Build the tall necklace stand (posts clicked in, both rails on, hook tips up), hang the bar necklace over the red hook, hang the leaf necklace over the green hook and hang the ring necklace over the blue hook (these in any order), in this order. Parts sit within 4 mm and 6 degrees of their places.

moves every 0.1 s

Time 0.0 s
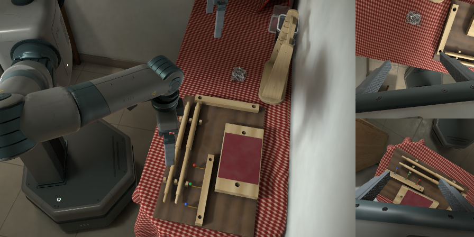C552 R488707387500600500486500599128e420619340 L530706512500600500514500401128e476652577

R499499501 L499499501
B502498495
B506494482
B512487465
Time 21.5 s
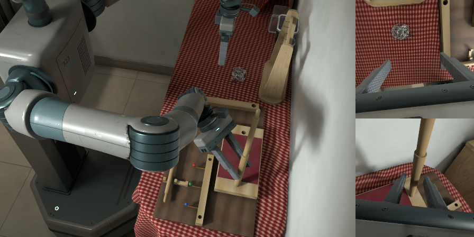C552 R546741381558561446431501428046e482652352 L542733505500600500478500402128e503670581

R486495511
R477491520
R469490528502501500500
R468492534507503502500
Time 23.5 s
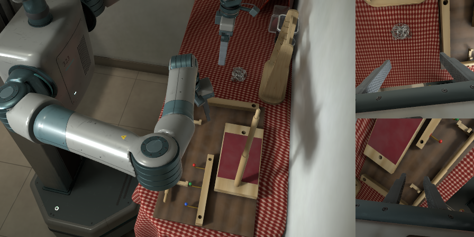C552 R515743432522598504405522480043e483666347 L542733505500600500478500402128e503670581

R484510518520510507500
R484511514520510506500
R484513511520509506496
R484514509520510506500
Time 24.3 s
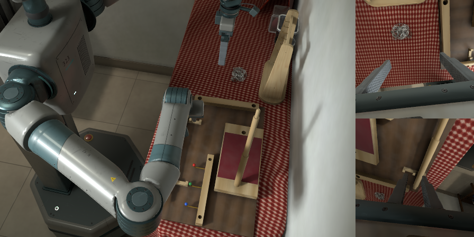C552 R505752441514588545401510511035e472688329 L542733505500600500478500402128e503670581

R488511505517508506500
R490509504513507504500
R493506504510505503500
hold
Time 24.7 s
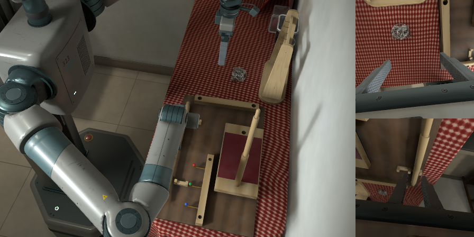C552 R502755443514580558402501521035e464698323 L542733505500600500478500402128e503670581

hold
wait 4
R498500500
hold
hold
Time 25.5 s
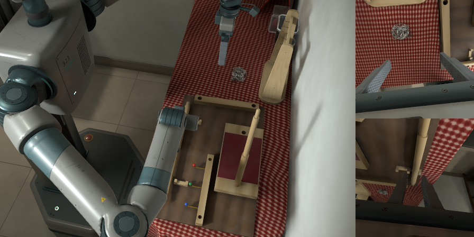C552 R501756443514579560402500522035e463700323 L542733505500600500478500402128e503670581

R499499500
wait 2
R499507500
R498515500
R498523500500499500500
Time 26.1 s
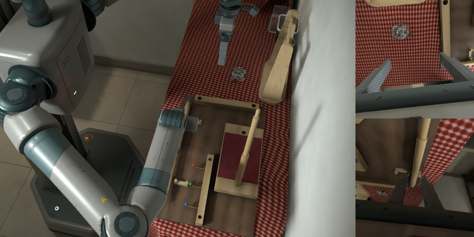C552 R501759443513579560402500522035e463701323 L542733505500600500478500402128e503670581

R498525500
R499524500
R498521500
R499514500
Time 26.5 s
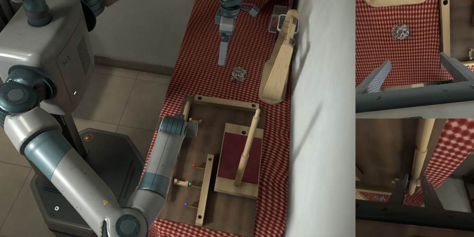C552 R501767443513579560402500521035e462706324 L542733505500600500478500402128e503670581

hold
hold
R499499500500500500465
hold
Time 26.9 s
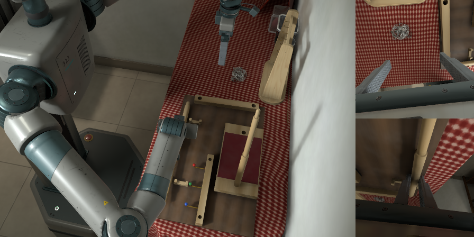C552 R501768443513579560402500521018e462708324 L542733505500600500478500402128e503670581

hold
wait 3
R499491499
R499481499e503487498
R499468499e506477499
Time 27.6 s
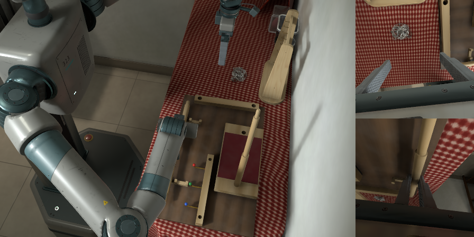C552 R501767443513579560402500521018e462706324 L542733505500600500478500402128e503670581

R500459500498500500500
R504454499494498501500
R509454498488497501500
R515462496483496502500
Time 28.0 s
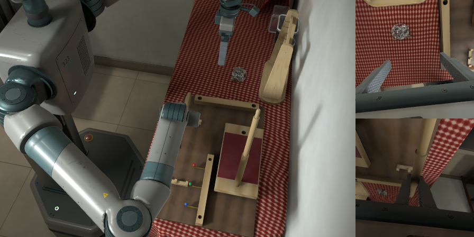C552 R503752443512582555402501519018e467694325 L542733505500600500478500402128e503670581

R518470495479495502500
R519475494477495502500
R519476494477495502500
R519476494477495502500
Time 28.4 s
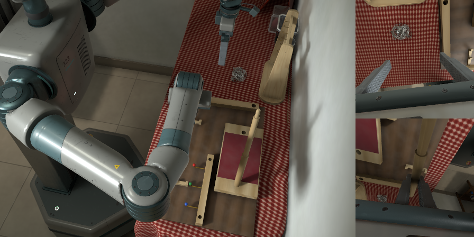C552 R509742441506594533401502513018e478677338 L542733505500600500478500402128e503670581

R520476494477494502500
R520477494477494501500
R520478494477493500500e518462551
R520479493478492499500e514464549
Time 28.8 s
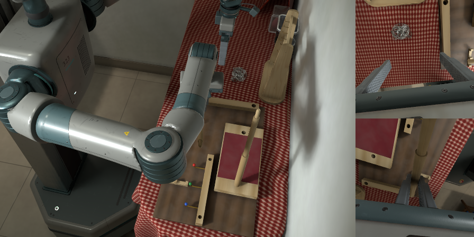C552 R516735439502600507400502506018e486663354 L542733506500600500478500402128e503670581

R520480494478491499500e512469549
R520482494479489498500
R520485495480488497500
R520487496481486496500
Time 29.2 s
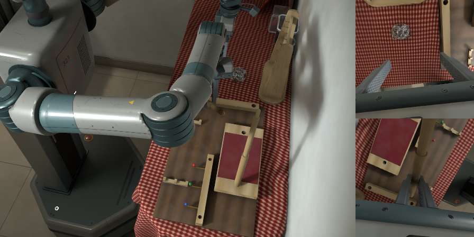C552 R524729437504598482400503492018e490653370 L542733506500600500478500402128e503670581

R519490497482485495500
R519492498483484495500
R518494498484483494500
R518495499485483494500
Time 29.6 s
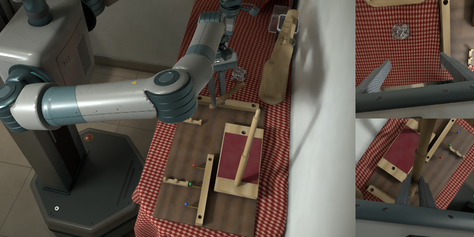C552 R531726436514592463404504473018e492649382 L542733506500600500478500402128e503670581

R518496499486482494500
R519496500486482495500
R519496500486482495500
R519497499487481494500e499494517
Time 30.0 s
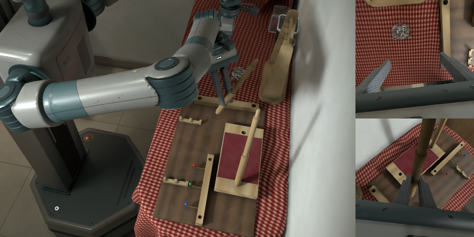C552 R538725436528584453412503453018e492647390 L542733505500600500478500402128e503670581

R519498499488481493500e498493512
R520499497489480493500
R521501497491480493500
R522502496492479493500
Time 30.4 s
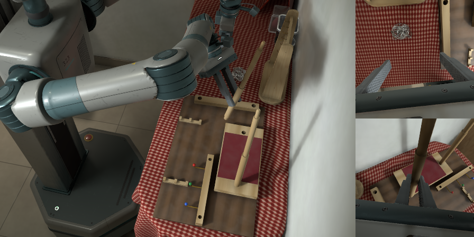C552 R544725436543575450423501436018e491645393 L542733505500600500478500402128e503670581

R522504496493478493500
R522505495494478493500
R521506495495479494500
R518506495496481494500
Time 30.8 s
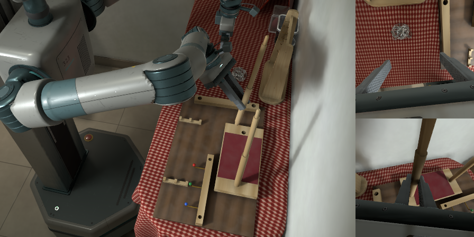C552 R553727434563566459445500416018e491645388 L542733505500600500478500402128e503670581

R515508497497484495500
R510512497498489497500
R505515499499494498500
R501512499500497499500
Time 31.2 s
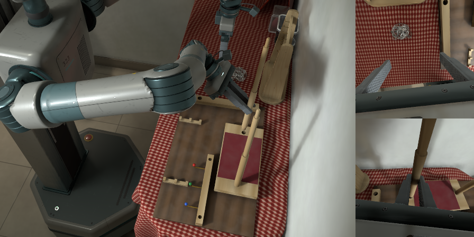C552 R558731433572562467459499409018e491647384 L542733505500600500478500402128e503670581

hold
hold
hold
hold
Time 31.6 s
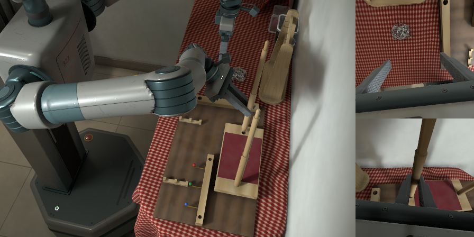C552 R558733433572561468460500408018e491648384 L542733505500600500478500402128e503670581

R499499499
hold
R499498498
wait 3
R499504500
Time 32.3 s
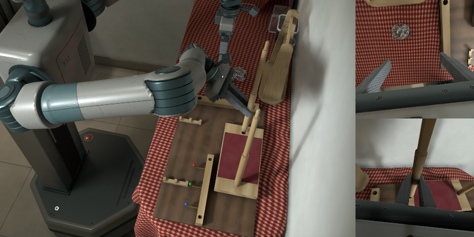C552 R558733433572561468460500409018e491648383 L542733505500600500478500402128e503670581

R500510500
R500515500
R499516500
R499516500e504512506
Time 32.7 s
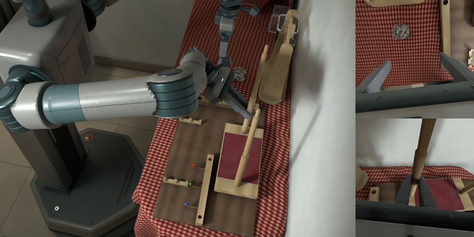C552 R558736433572561468460500409018e492651384 L542733505500600500478500402128e503670581

R498517500e504512506
R499517500
R498516499
R499514499
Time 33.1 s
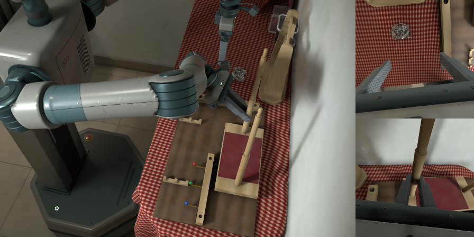C552 R558741434573560468460500409019e493654386 L541733505500600500478500402128e503670581

hold
hold
hold
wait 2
R499508499
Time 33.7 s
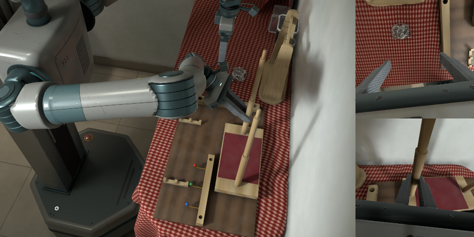C552 R558741433573559467459500409018e494655386 L541733505500600500478500402128e503670581

R499504499
R499500499
R499497500
R499497500
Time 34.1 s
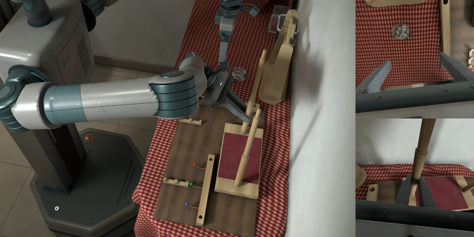C552 R558741433573561468460500409018e493654386 L542733505500600500478500402128e503670581

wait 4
R499496499500500500500
hold
R500498499
R500499499500500500528
hold
hold
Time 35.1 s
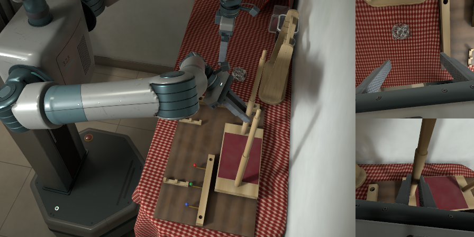C552 R558741433572561468459500409018e493654385 L542733506500600500478500402128e503670581

hold
hold
R499499499
hold
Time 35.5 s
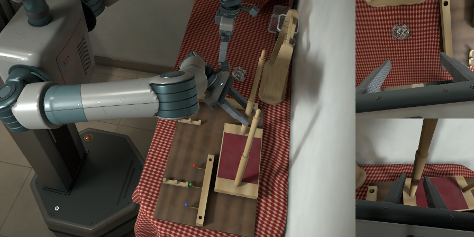C552 R558741433573561468459500409046e493654385 L542733505500600500478500402128e503670581

hold
R497499501
R491497503
R482494507 L499500497500500500492
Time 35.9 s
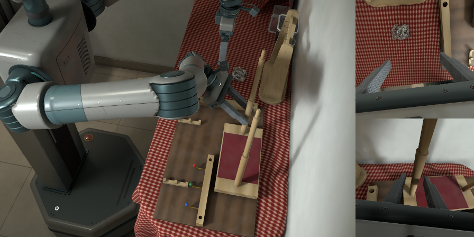C552 R557741434573561468459500409046e493654385 L542733505500600500478500402128e503670581

R470490511 L499502491
R462483513 L500505483500500501476
R458471511 L501509471500500502500
R459461504501501501500e490469500 L503512460500499502477
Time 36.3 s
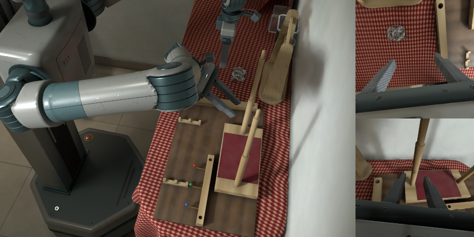C552 R544735438573561468460500408046e492649388 L542735499498600500478499402087e506671577

R461458492504504502500e487467487 L503516450501499503500
R465464480507508504497e486472475 L504519445501498503478
R471480471511512506500 L503524444501499503500
R477495466513515507500 L503530448500499502493
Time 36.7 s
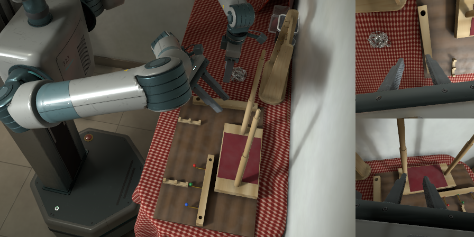C552 R533724432567567468451507413043e488639381 L543743481494600501480500402050e515673561

R480505465514516508500 L502536461500499502500e517518463
R481508465514516508500 L501537474e511517474
R481508465514516508500 L500532488e506516486
R481507465514516508497 L499524495
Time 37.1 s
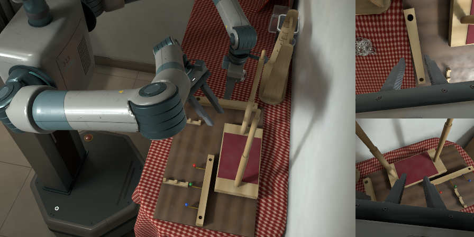C552 R527727420554578469435515426043e485642365 L544755472493600501481500402050e520679551

R481506465514516508500 L499513498
R481507466515515508500
R481507466515515508500
R481507466515516508500
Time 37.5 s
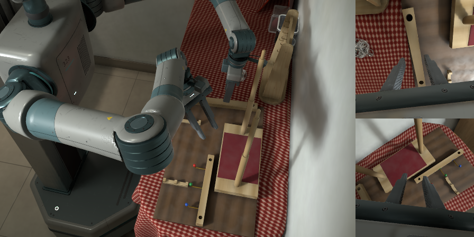C552 R520729409541588475421520442040e478646348 L544757472493600501481499402050e520681551

R481507466514516508500
R481507467514516507497
R481507468514515507500e470514455
R481506468514515507500
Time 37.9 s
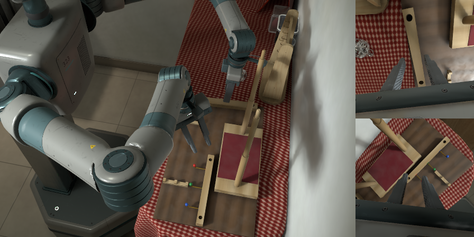C552 R514732397529594484410522462037e468651332 L544757472493600501481499402050e520681551

R482506468514516508500
R482506468514516508500
R482506468514516508500
R482505469515515508496
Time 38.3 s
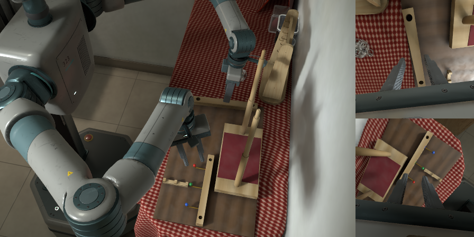C552 R508734386519598496403518483037e456656317 L544757472493600501481499402050e520681551

R482505469515515508500
R482505469515515508500
R483505469514516508500
R483504470514515507500
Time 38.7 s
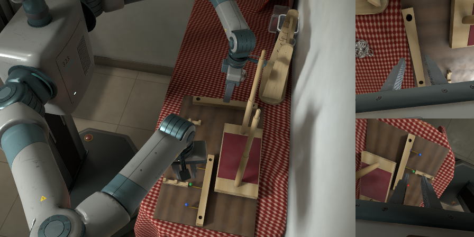C552 R502736376510599512401510504033e440663306 L544757472493600501481500402050e520681551

R484504473513514507500e463513480
R486503476511512506500
R490502481508510505500
R493501487506507503500
